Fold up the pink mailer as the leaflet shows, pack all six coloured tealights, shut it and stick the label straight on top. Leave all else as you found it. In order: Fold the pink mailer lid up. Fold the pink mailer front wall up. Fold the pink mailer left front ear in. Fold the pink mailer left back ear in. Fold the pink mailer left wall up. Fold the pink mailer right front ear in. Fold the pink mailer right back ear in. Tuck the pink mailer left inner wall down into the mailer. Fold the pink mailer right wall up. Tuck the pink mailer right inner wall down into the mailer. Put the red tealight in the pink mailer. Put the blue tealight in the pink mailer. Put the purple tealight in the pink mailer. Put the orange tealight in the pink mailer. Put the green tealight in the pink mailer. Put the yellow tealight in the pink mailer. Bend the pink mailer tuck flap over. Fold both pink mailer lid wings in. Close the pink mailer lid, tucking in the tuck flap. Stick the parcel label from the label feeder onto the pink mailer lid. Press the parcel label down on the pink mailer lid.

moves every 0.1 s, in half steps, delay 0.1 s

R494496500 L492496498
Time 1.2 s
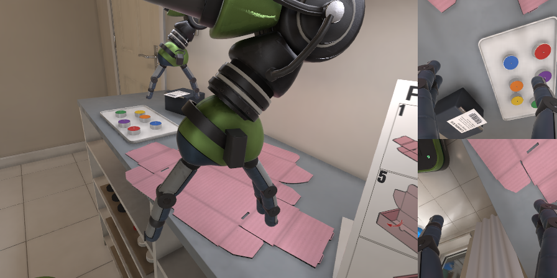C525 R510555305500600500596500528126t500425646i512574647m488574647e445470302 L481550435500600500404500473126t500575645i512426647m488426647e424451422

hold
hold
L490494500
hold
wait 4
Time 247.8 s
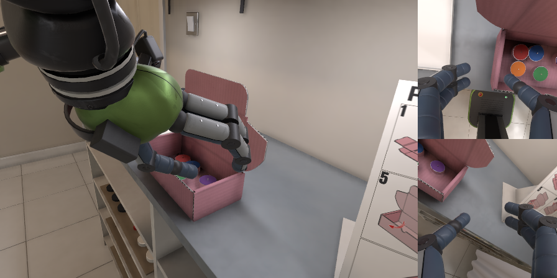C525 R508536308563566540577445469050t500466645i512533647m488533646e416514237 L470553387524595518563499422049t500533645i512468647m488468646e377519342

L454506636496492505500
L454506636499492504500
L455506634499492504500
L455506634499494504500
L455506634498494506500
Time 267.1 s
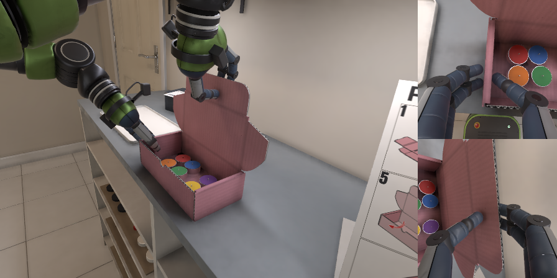C525 R512527366532564570556428541014t500485646i512517647m488516646e453498267 L475568381547582533559499419010t500514646i512486647m488488647e365500335

Rt500499500i500501500m500496501 Lt500499500i500506500
Rm500496501 Li500503500
Rm500495500 Lt500491496i500506497m500509497
Rm500494500 Lt500483492i500511494m500515495
Rm500494500 Lt500478488i500516491m500519492
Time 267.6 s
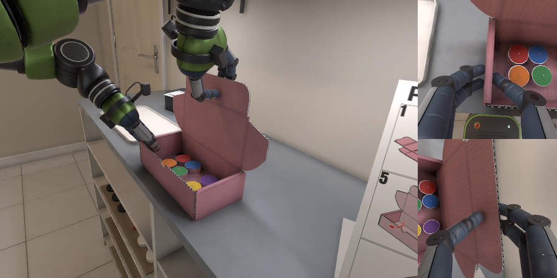C525 R512527366532564570556428541012t500485646i512517647m488510647e453498267 L475568381547582533559499419006t500512646i512490647m488490646e365500335

Rt500501500i500499500m500497500 Lt500479489i500516493m500517493
Rt500509497i500493498m500495497 L498498499i500515493
Rt500516493i500488496m500490494
Rt500521489i500484493m500486492
Ri500486494
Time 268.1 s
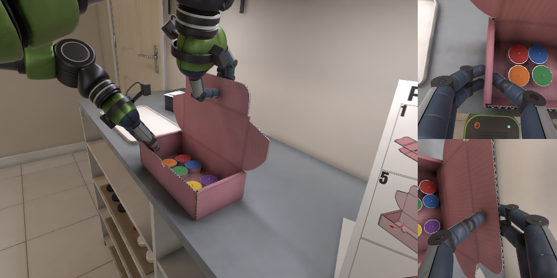C525 R512528366531565570556428541004t500489644i512514646m488506646e453498267 L475568381547582533559500419004t500511645i512490646m488491646e365500335

Rt500517492i500486495m500485493
Ri500487495
hold
Rm500485492
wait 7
R498498496502502497500
R492506491508502486500
R483514487517502475500
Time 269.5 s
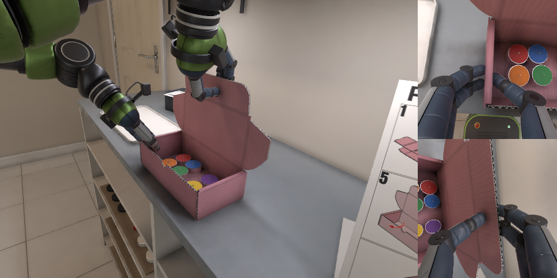C525 R512528366532564570556428541002t500490644i512512645m488505646e453498267 L475568381547582533559500419004t500511645i512490646m488491646e365500335

R483520487521504466500
R490524490523506460500
R500528497523508457500t500514494i500485494m500483491
R508532503524510455500
R514536508523514457500t500511495i500483493m500480490
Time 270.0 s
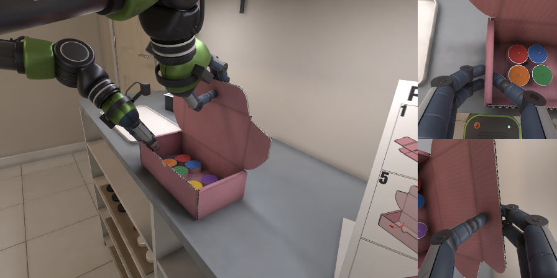C525 R510530365547545576539412528000t500494642i512514646m488508646e444500257 L475568381547582533559499419004t500511645i512490646m488491646e366500336

R516538509523516457500
R516542509523516457500t500508496m500479489
R517544508523516460500
R517548508523516460500
R515550507525514461500t500507497m500478488
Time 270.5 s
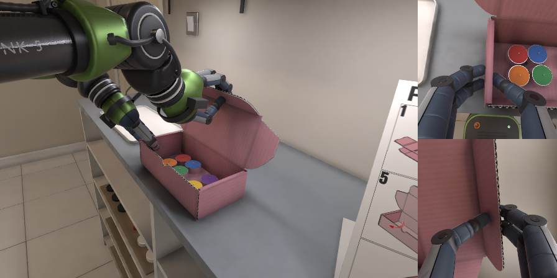C525 R514534368564516575514401509000t500496641i512512645m488508647e441500252 L475568381547582533559499419004t500511645i512490646m488491646e366500336

R509546502528512461500
R501538496526506462500t500507497i500487494
R493530490527504465500
R488522486524500468500
R485518486519498475500
